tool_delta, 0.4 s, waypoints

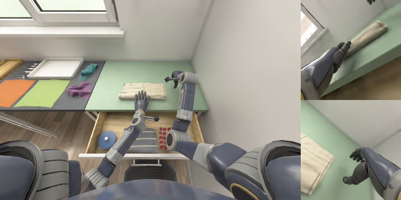R 173 519 532, -1 97 24, -3 -24 97, 70, tips 15 5 124, 21 89 125, 4 90 125, -13 90 122, -27 88 109. L -49 645 409, 0 86 50, 0 50 -86, 30, tips 55 -104 75, 27 -143 97, 4 -154 102, -18 -145 97, -40 -123 85. Base. Head 0 54. Camera 1426, 0 81 58, 100 0 0

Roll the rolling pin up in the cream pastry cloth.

R500500500500500500501t500500500i500500500m500500500r500500500l499503499 L500502503t500500500i500500500m500500500r500500500 B500500500
